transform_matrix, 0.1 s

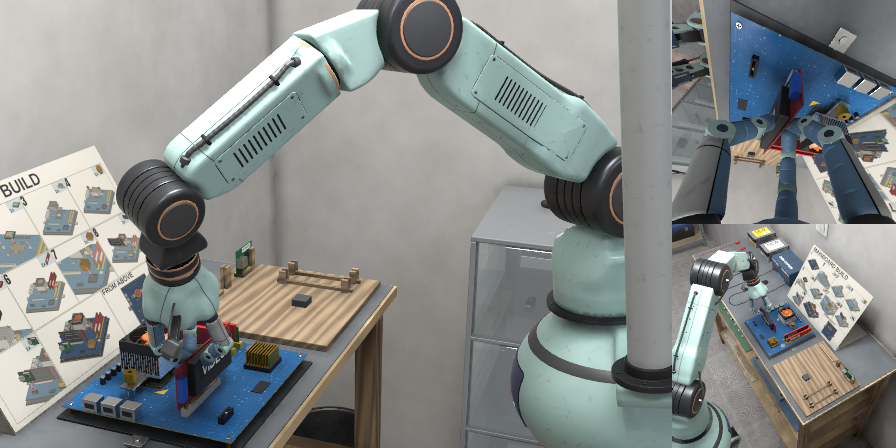R 457 294 94, 8 -39 -92, 97 -17 16, 8, tips 0 -19 145, 7 6 146, -1 7 141. Base. Camera 3 1193 605, 27 -91 -32, -96 -28 0
matrix: 0.223 0.971 0.085 0.457 0.902 -0.173 -0.394 0.294 -0.368 0.164 -0.915 0.094; gripper: 0.008; thumb: 0.000 -0.019 0.145; index: 0.007 0.006 0.146; middle: -0.001 0.007 0.141
base: 0.000 0.000 0.000

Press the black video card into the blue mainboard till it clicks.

matrix: 0.223 0.971 0.083 0.457 0.902 -0.174 -0.396 0.294 -0.370 0.163 -0.915 0.087; gripper: 0.035; thumb: -0.001 0.014 0.122; index: -0.031 -0.018 0.105; middle: 0.025 -0.014 0.111
